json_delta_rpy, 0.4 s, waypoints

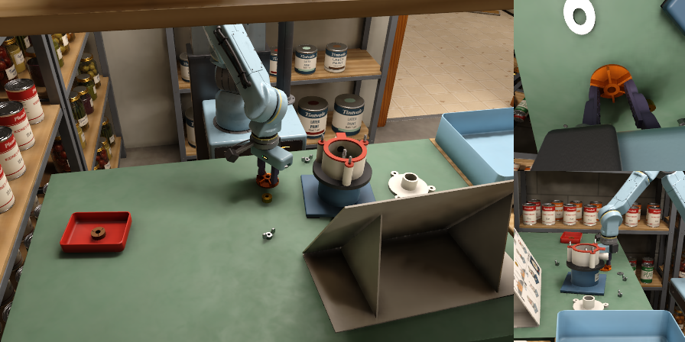R 496 5 20, 0 -2 -100, 82 57 -1, 32. Base. Camera 1390 -173 721, -78 14 -61, 17 98 1

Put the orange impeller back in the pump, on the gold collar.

{"arm": {"position": {"x": 0.2, "y": 0.7, "z": 0.4}, "rotation": {"roll": 0.1, "pitch": 0.0, "yaw": 0.0}, "grip": 0.00}, "base": {"forward": -0.1, "left": -0.1, "turn_left": 0.0}}
